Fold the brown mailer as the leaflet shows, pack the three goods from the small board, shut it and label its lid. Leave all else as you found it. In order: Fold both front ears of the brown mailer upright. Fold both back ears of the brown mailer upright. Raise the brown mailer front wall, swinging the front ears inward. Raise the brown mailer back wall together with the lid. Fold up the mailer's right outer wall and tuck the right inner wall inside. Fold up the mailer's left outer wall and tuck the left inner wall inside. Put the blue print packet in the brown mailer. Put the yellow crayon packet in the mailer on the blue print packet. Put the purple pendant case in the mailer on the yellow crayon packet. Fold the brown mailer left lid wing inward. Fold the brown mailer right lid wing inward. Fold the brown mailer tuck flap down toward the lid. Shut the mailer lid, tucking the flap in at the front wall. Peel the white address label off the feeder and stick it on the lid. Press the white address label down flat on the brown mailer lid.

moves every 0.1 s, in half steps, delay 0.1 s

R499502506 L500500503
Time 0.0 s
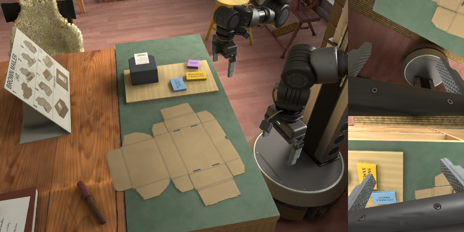C543 R538695525499600501541501409110e592663580 L566684407499600499459501591110e615591395

R497502500
R493500490500496503500
R488496474499490508500
R483490460495484514500
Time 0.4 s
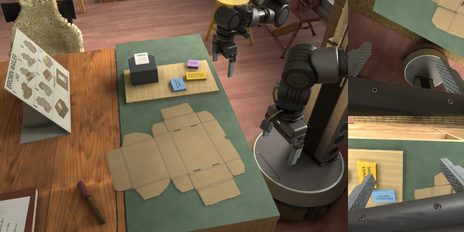C543 R537695524497600501542502409110e591663580 L566684407499600499459500591110e615591395

R480484443494478519500
R480478428494472522500
R479474414493466528500
R484472400491458532500
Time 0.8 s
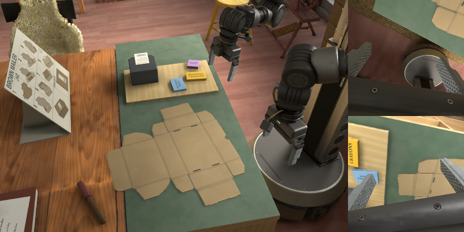C543 R533690511482598496557507418110e586662578 L566684407499600499459500591110e615591395

R492472394490454534500
R502470392492448536500
R512476392493444538500
R523484396494440536500
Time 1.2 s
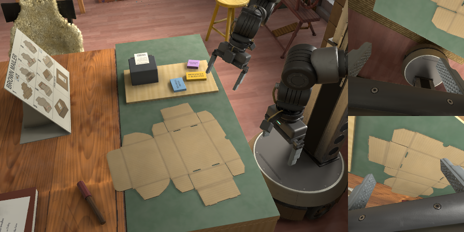C543 R533684487461590481579521442110e575658576 L566684407499600499459500591110e615591395

R531496408499436536500
R536510421502434533500
R539528442505436531500e432438441
R539538459507434527500e433432440
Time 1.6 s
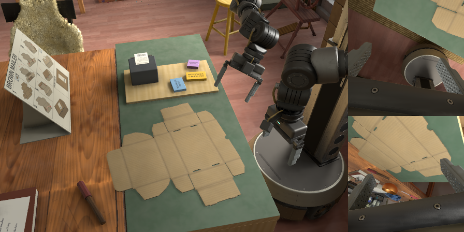C543 R540684468453579461588544482110e559650573 L566684407499600499459500591110e615591395

R537540473507434520500e435424438
R542538489505436504500e437418437
R545534517509444488500e441412439
R538536552518456477500e450412442
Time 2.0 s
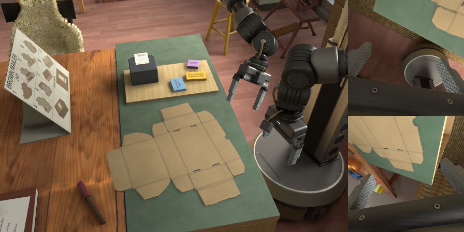C543 R549692463467577445582552524110e541634569 L566685407499600499459500591110e615591395

R521540586532470472500e459412444
R498540616542482472500e467414445 L501500504
R479530630546494479500e474416445
R465518635550504483500e481420444
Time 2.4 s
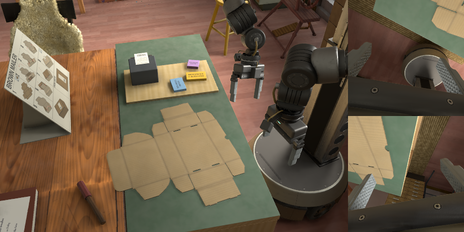C543 R553699482492592461582528549110e528616568 L566684407499600499459500591110e615591395

R457508631548510487500e490430445
R456498616542512494500e495438446
R461494598535512497500e501450447
R469492572528510497500e507464445
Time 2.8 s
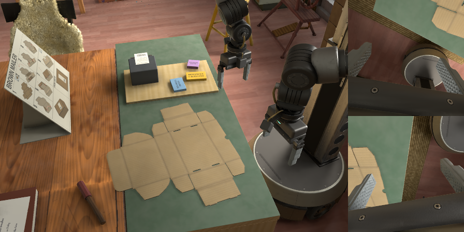C543 R545699508498600492587506549110e522601568 L566684407499600499459500591110e615591395

R478494548519508499500e511476447
R488498521
R495502506
R497504502
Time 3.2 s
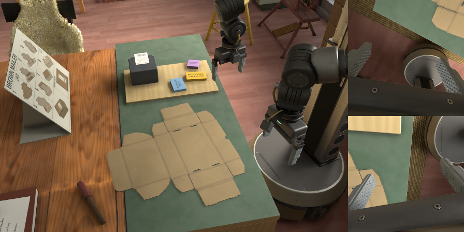C543 R542698516498600503589500545110e520596568 L566684407499600499459500591110e615591395

hold
hold
hold
hold
R495506504
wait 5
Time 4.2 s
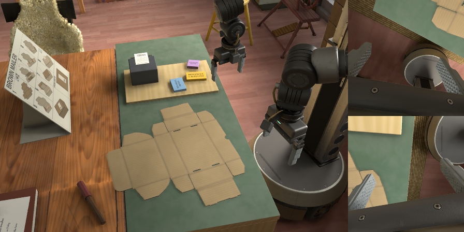C543 R541698516498600503589500545110e520597568 L566684407499600499459500591110e615591395

Re515500449 Le533506484
Re513502451 Le533508481
R498502504e513504451 L498500504e533510481
Re512504452 Le535512480
Re511504450 Le535512480
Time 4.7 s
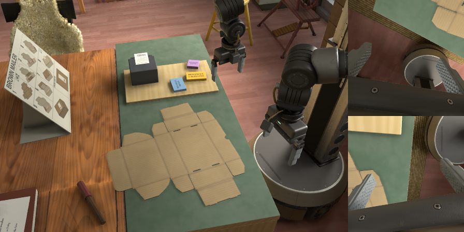C543 R541698517498600503589500545110e519597568 L566684407499600499459500591110e616592394

Re511506450 Le535514480
Re511506450 Le535516480
Re512508452 Le535518480
Re511508450 Le537520480
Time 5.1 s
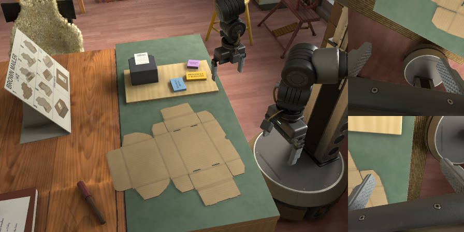C543 R541698517498600503589500545110e518599569 L566684407499600499459500591110e616594393

Re511508450 Le537520480
Re511510450 Le537524480
Re511508450 L500500503e537524480
Re511508450 Le537524480
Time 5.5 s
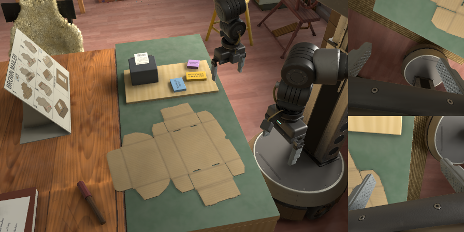C543 R541698517498600503589500545110e517602570 L566684407499600499459500591110e616598392

Re512506449 Le537524480
Re512508452 Le536522481
R497502502e513508451 Le536518481
Re513506451 Le536510481
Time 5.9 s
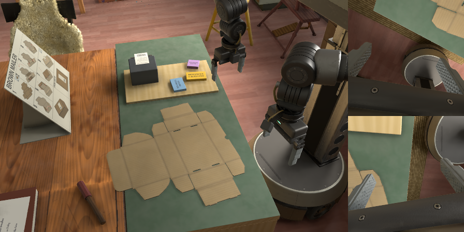C543 R541698517498600503589500545110e516604570 L566684407499600499459500591110e617602392

Re513506451 Le536508481
Re512504449 Le537508483
Re515504449 Le538510484
Re515506449 Le538512484
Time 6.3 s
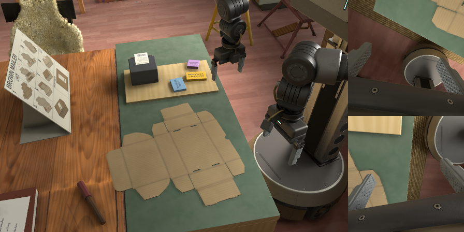C543 R541698517498600503589500545110e516607571 L566684407499600499459500591110e617602391

Re516506451 Le537514486
Re516504451 Le537516486
R497504502e518504450 Le537516486
Re518502450 L498502504e537516486
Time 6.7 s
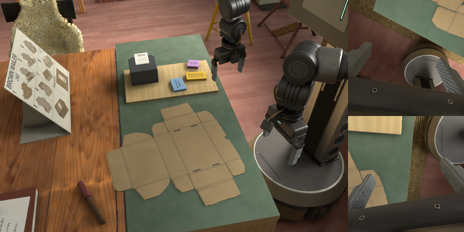C543 R541698517498600503589500545110e516609572 L566684407499600499459500591110e618603392

Re518502450 Le537516486
Re518500450 Le537516486
R497504502e518498450 Le537514486
R498506504e518496450
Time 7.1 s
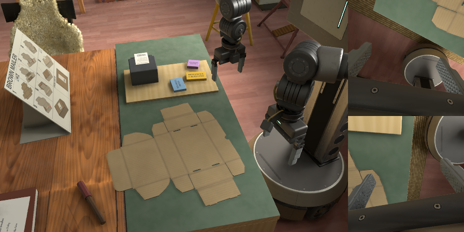C543 R541698516498600503589500545110e516611573 L566684407499600499459500591110e618604393

Re516496451
L498504504
hold
hold
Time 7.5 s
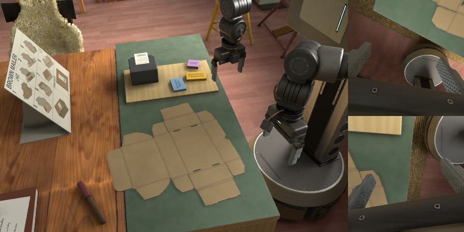C543 R541698517498600503589500545110e516612573 L566684407499600499459500591110e618605393

hold
B501500500
B509500501
B524500503
B540500505
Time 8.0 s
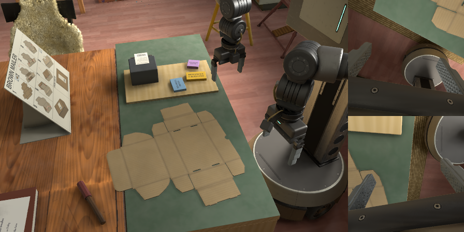C543 R541698516498600503589501545110e515612573 L566684407499600499459500591110e617605393

B549500506
B553500506
B550500504
B539500506
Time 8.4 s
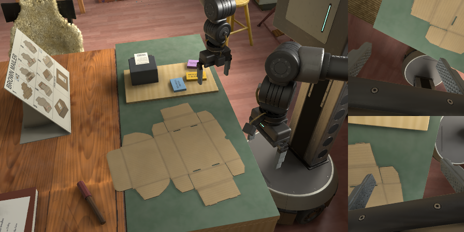C543 R524697511498600501589501547110e498613559 L551681402498600497458502591110e603606384

B523500505
hold
hold
hold
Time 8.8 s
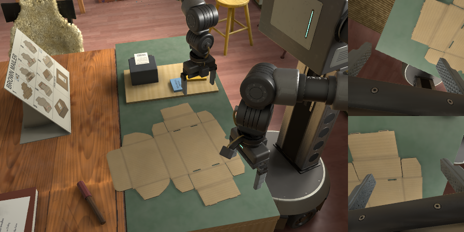C543 R513699498499600504588499547110e489612550 L540686390500600501457499590110e595608378

hold
hold
hold
L498504494500500500500
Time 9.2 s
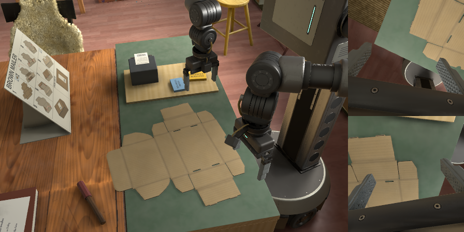C543 R514698502498600502588500547110e489613550 L541684393499600499457501590110e596607378

hold
hold
hold
R493532490502504499460e504488492 L495508504502522499460e522476496
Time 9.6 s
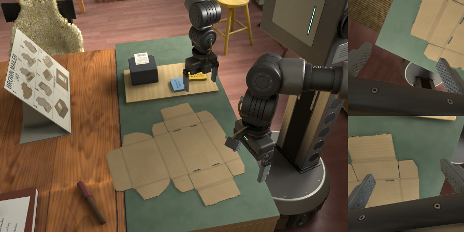C543 R514698502498600502588501547110e489612550 L542683393498600498457501590110e595607378

R496558491502506499460e509488481 L500506520502544499460e521456502
R498574497502504499460e508502477 L501502539502562499460e517436510
R497576502500502500460e503524483 L503502545500572497460e512438513
R497568500500500500460e500530490 L502512540500578497460e509460508
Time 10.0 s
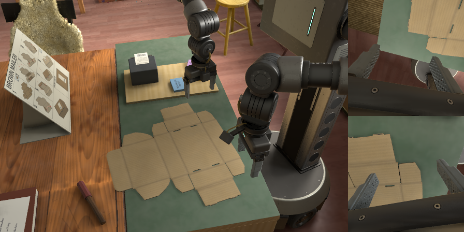C543 R513708500499600504589500545092e490614546 L542684397499600499483500599077e595601380

R498554497500500500460 L501524532500578497460e508482501
R496530495500500500460 L501536524500576497470e504496499
R498512497500500500470 L501542522500576497500e502500499
L501542522499578498500
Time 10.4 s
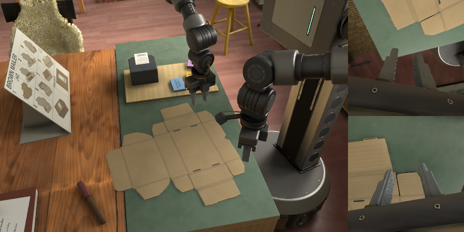C543 R513718501499600504589500545034e490621545 L543688405500600499540500592020e591598383

L499542523499578498500
L498550521499578498500
L499558518499576498500
L500578517499564498500e488524501
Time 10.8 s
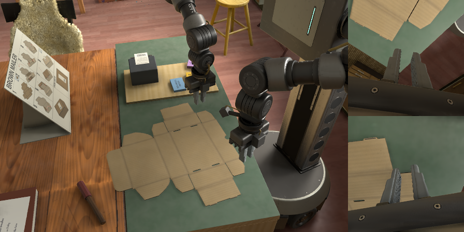C543 R513718501499600503589500545019e490621545 L544697410501600498584500555018e587602384

L499592513499548498500e489548495
L498586507499526498500e499558488
L496568501500508500500
L497538500
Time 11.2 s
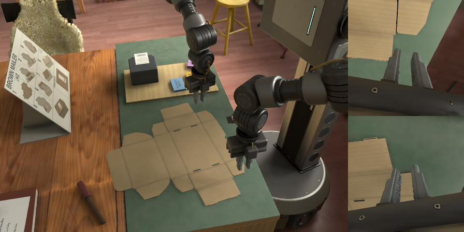C543 R513718501498600503589500545019e490621545 L544714413501600497598499522018e582614385

L499514498
hold
hold
hold
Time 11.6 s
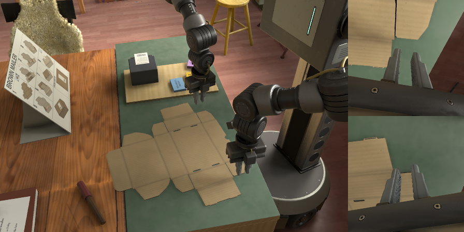C543 R513718501498600503589500545019e490621545 L544719413501600497598500522018e581617384

hold
R498504497 L496504498
R496504495 L493506498
hold
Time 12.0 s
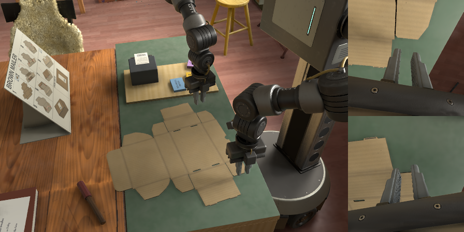C543 R513718500498600503589500545019e490621545 L544719412501600497598500522018e581617384

hold
hold
R498522494 L496524498
R498542491 L496542498
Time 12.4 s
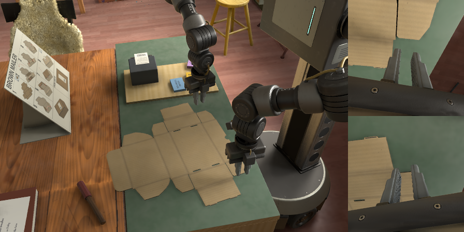C543 R513718500499600503589500545019e490621544 L544719412501600497598500522018e581618385

R497546490 L495546496
R496536491 L495536496
R496528495 L496528498
R499524498 L498524501
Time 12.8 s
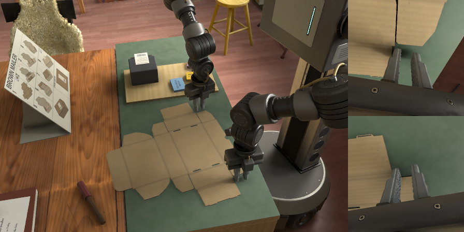C543 R513725499499600504589500545019e491627542 L544726412501600497598500522018e580623385

R499516498
hold
hold
R500510493 L496516505
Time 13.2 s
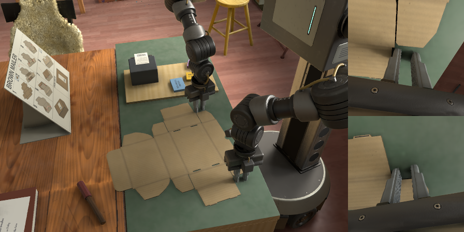C543 R513728499498600503589500545018e491629542 L544727412501600496598500522018e579624385

R502508489 L496514508
R504508485 L493514515
R506508478 L493514520
R506506481500498503500 L491512522502500503500
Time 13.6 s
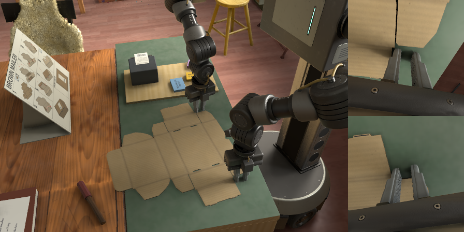C543 R513727498498600504590500545018e491629541 L544727412501600495598500522018e579624386

R502506486499498508500 L493512518499500508500
R502504489496498518500 L493510518493502518500
R503502488492496526500 L493508518489504525500
R503502488492494530500 L493508518488504528500
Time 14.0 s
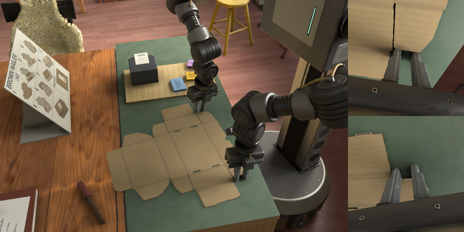C543 R514727497490599505589507545018e493628537 L544727413495599490597507521018e579624386

R503502488492494530500e533480444 L493508518490506530500
R504502485492494530500e546472427 L491508519490506530500
R504500485491496529500e555468423 L493508520490506527500e512526493
R504502485492502516500e543476444 L493508520499498518500e514528492
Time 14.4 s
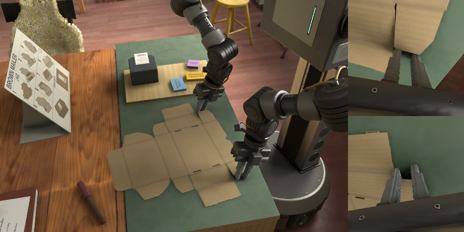C543 R514726497467594502584529547018e499625527 L544726413475594477594529517018e581625384

R504504482492510503500 L491510522507490510500e506518495
R504504482490514497500 L491510522511486505500e498504501
R505504484489514495500 L489510523514486502500
R505498484482508493500 L488504521521492505500
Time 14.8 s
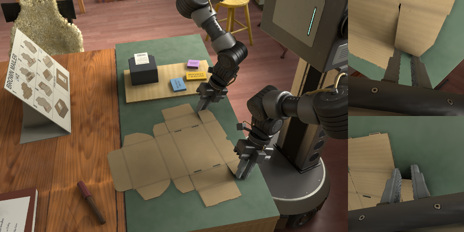C543 R514725497459591502584537539018e504624521 L544725413469591472590538523018e581630384

R504492482475502489500 L488496521530498508500
R506482478474500485500 L487484522532500506500
R508476474476500481500 L486476525530502503500
R509476468481498474500e467482556 L482474530531502495500
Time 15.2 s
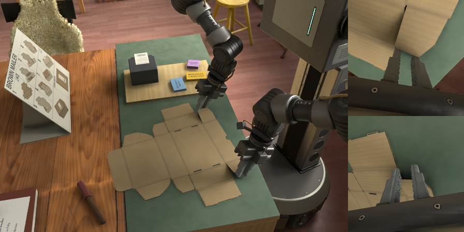C543 R515722496464593492588537531019e498622528 L544723414468593484588536532018e590629379

R511478465486496468500e468488561 L482478536532504486500
R512484456490494465500 L476484542530506480500
R511492450494494465500 L474492546527506475500
R511498447501494467500 L477500547521506475500
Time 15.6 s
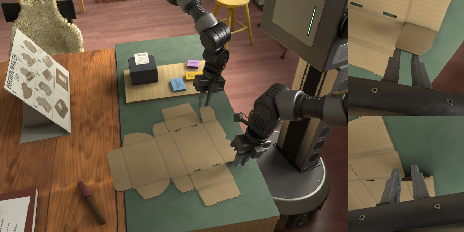C543 R517716490483597482593522530019e491621541 L541717421475597504591522536018e593625377

R514504448504494472500 L478504548515504477500e453482527
R518514447505496479500 L481514549509504481500
R516522451503498488500 L480524547505502489500
R512532459 L481532539
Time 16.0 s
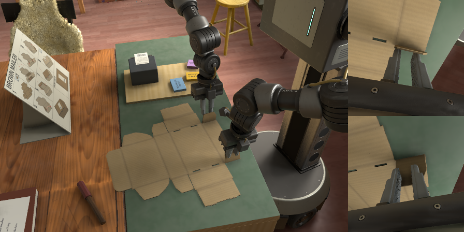C543 R520717479504599483594502533019e492624540 L537717431492598516594502534018e581624384

R510536466 L485536531500500497500
R507534475 L488534521
R504530485 L492530513
R500528490e506500491 L495526506
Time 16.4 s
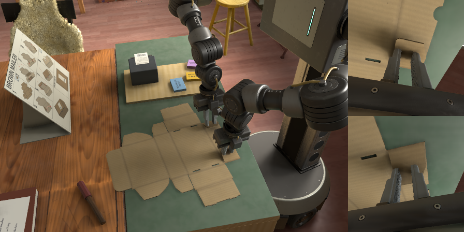C543 R523723472506599484594500534019e496629533 L535724438495598516594499534018e574629389

R500524493 L496524505
R499518496 L495520504
hold
hold
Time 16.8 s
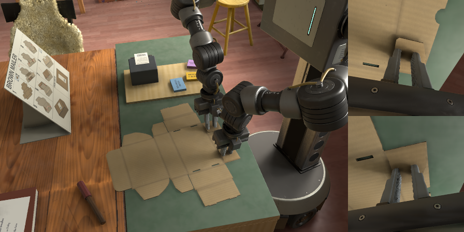C543 R523725471505599484594501534019e497631531 L534726439494599516594500534018e574631390

hold
hold
R498512497 L497514502
R494490505 L500494493
R490466517 L504470482
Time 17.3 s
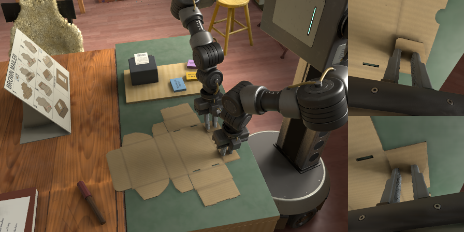C543 R523725471505599484594501534019e497631531 L534726439494599515594500534018e573631390

R483454535 L510454463
R482458546 L515458452e550448461
R481468549 L516470451
R478476544 L509476451
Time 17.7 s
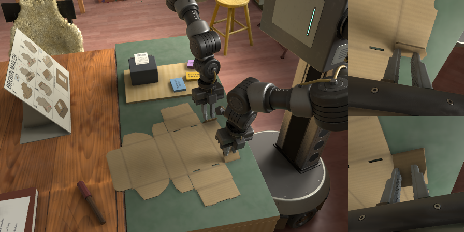C543 R521717478505599484594500534019e492624539 L537717433494598516594500534018e579624385

R463474527504500499500 L489474454496500498500
R444470509511500502500 L464470454490500497500
R411484501516500505500e509452488 L433484442484500495500
R383506499520500507500e515464474 L408506426478502491500
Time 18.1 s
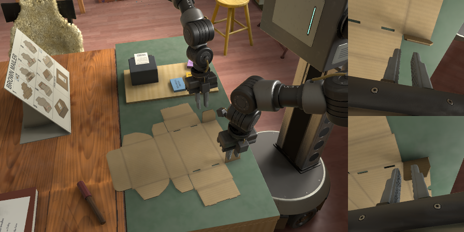C543 R514710485505599487594500534019e490618545 L535711423495599513594500534018e582619383

R369524494519496506500 L395526418481504491500
R370536491516492505500 L394536419485508493500
R381544490511488505500 L401544426489512495500e438512558
R393546489505486504500 L409548433492512499500e442520563
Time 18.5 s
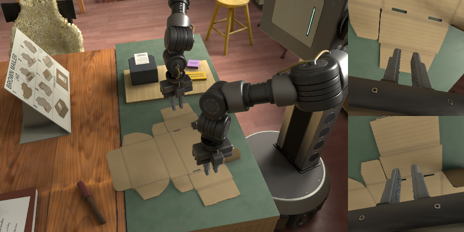C543 R488713485501600500593499537019e494618537 L516713407500600501595499531018e566620396

R410542489504488502500 L423544445494510499500e457528554
R431536491504492502500 L443536460496508501500e473528537
R461524494 L465524473497506500500
hold
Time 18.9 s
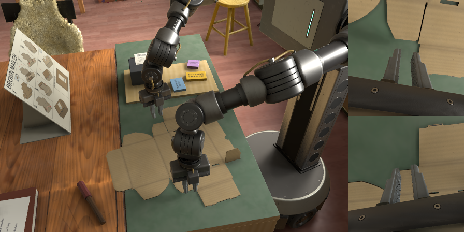C543 R470720483500600503590499545019e499627527 L501721397501600498597500523018e553631414

hold
hold
hold
hold
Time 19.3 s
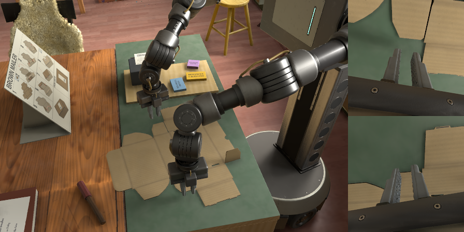C543 R469720483498600503589500545019e500628526 L500721396500600497598501522018e552632416

L491510494
L491510494
hold
R492508496
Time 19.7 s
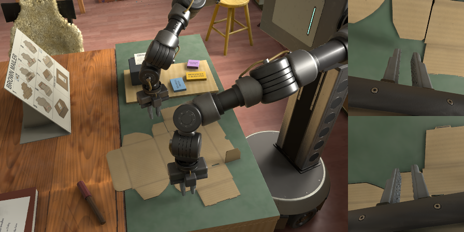C543 R469720483498600503589500545019e500628526 L500721396500600497598501522018e552632416

hold
L492510493
R495514496 L494516495
R496528498 L494528499500498497500
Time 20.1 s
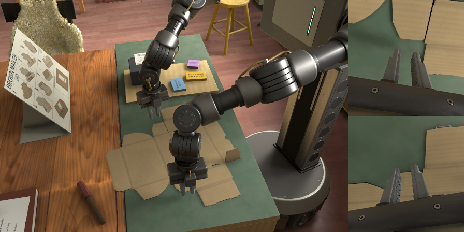C543 R469720483498600503589500545019e500628526 L500721396500600497598501522018e552633416

R497536500 L494534502
R494534499 L493532500
R493528498500500500500 L492528496
R494524495 L491526494
